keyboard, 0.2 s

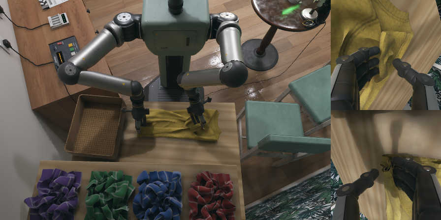R -173 1221 385, -1 83 -56, 2 56 83, 25, tips 0 -22 144, 23 20 146, 0 20 146, -23 20 146. L 164 1214 414, 25 84 -49, 38 -55 -74, 25, tips 0 22 145, 23 -20 146, 0 -20 146, -23 -20 147. Base. Camera 2008, -2 93 38, 100 3 0

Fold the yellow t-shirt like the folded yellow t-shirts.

R> f1 w2 i2 L> a1 f1 w3 i1 j1
